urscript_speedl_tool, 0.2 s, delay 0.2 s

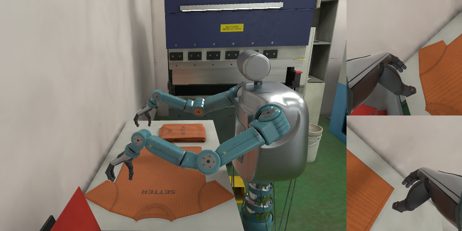R -217 629 1561, 0 100 0, -100 0 4, 60, tips 15 9 125, 21 85 126, 4 85 125. L -244 628 948, 0 100 0, 100 0 -5, 60, tips 15 -9 125, 21 -84 126, 4 -85 125. Base. Camera 811, -1 34 94, 100 3 0

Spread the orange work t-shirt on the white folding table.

speedl(in_tool([0.000, 0.004, 0.125, 0.00, 0.00, 0.00]), a=5) # right
rq_move(94) # right
set_thumb([0.000, 0.000, 0.000]) # right
set_index([0.000, 0.000, 0.000]) # right
set_middle([0.000, 0.000, 0.000]) # right
speedl(in_tool([0.003, -0.002, 0.123, 0.00, 0.00, 0.00]), a=5) # left
rq_move(94) # left
set_thumb([0.000, 0.000, 0.000]) # left
set_index([0.000, 0.000, 0.000]) # left
set_middle([0.000, 0.000, 0.000]) # left
set_base([0.000, 0.000, 0.00])
